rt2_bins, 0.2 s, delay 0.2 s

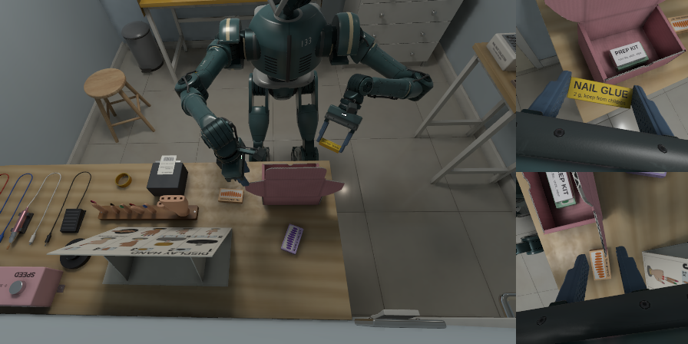R 600 -150 221, 1 21 -98, 100 -1 0, 35. L 443 136 157, 60 -40 -70, -55 -83 0, 74. Base. Camera 968 -73 892, -49 -5 -87, -1 100 -5

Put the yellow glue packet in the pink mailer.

0 128 128 128 128 128 128 173 141 105 120 131 137 153 89 128 128 128
